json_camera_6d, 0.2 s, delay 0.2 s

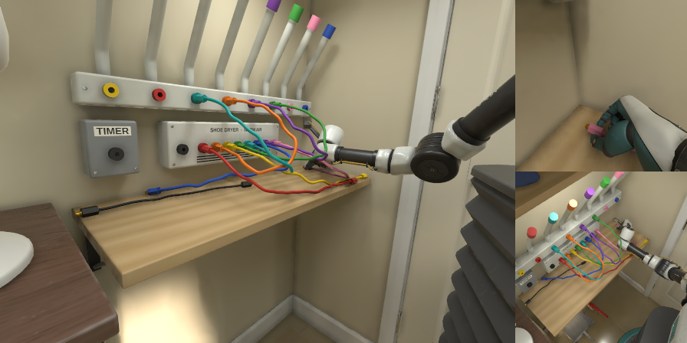R 219 -21 1032, -43 67 61, 62 -27 74, 7, tips 17 31 125, 16 62 125, 7 43 72, -9 40 64, -21 39 58. Base. Camera 979, 3 -98 -20
{"arm": {"position": [0.219, -0.021, 1.032], "rotation": [-0.658, -0.691, 0.298, 0.619, -0.273, 0.736], "gripper": 0.007, "thumb": [0.017, 0.031, 0.125], "index": [0.016, 0.062, 0.125], "middle": [0.007, 0.043, 0.072], "ring": [-0.009, 0.040, 0.064], "little": [-0.021, 0.039, 0.058]}, "base": [0.000, 0.000, 0.000]}

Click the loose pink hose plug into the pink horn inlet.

{"arm": {"position": [0.224, -0.020, 1.039], "rotation": [-0.600, -0.709, 0.371, 0.679, -0.206, 0.705], "gripper": 0.000, "thumb": [0.016, 0.040, 0.122], "index": [0.017, 0.054, 0.123], "middle": [0.007, 0.044, 0.071], "ring": [-0.009, 0.040, 0.064], "little": [-0.021, 0.039, 0.057]}, "base": [0.000, 0.000, 0.000]}
